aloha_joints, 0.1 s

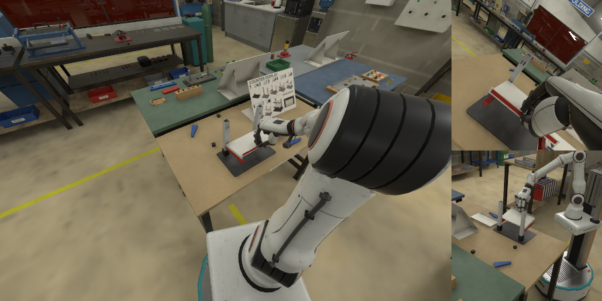R joints 39 4 126 47 59 -126, 517 -145 169, 15 10 -98, 86 48 18, 0, tips 23 61 174, 32 79 177, 10 77 176, -14 61 80, -31 59 72. Torso joints 493. Base. Head -11 49. Camera 17 140 756, 64 -13 -76, -20 -98 0
[0.677, 0.067, 2.193, 0.812, 1.035, -2.197, 0.00, 0.023, 0.061, 0.174, 0.032, 0.079, 0.177, 0.010, 0.077, 0.176, -0.014, 0.061, 0.080, -0.031, 0.059, 0.072, 0.493, 0.000, 0.000, 0.000, -0.198, 0.860]

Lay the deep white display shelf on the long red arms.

[0.721, 0.086, 2.240, 0.924, 1.064, -2.357, 0.00, 0.024, 0.086, 0.163, 0.029, 0.062, 0.170, 0.008, 0.060, 0.166, -0.014, 0.061, 0.079, -0.031, 0.059, 0.073, 0.493, 0.000, 0.000, 0.000, -0.198, 0.860]
